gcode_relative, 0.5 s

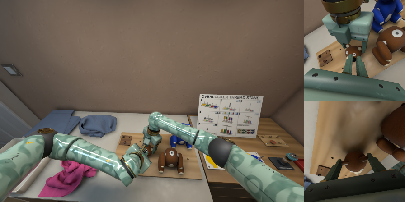R 453 35 66, -17 18 -97, -74 -67 0, 76. L 394 53 120, 63 -18 -75, -61 -71 -34, 12. Base. Camera 142 4 657, 79 4 -62, 5 -100 0

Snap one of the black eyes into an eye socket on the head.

T1 G91 G1 X0.0 Y0.0 Z0.0 A0.0 B0.0 C0.0 S73.6
T2 G91 G1 X14.4 Y-5.4 Z-16.6 A0.5 B0.5 C0.5 S0.4
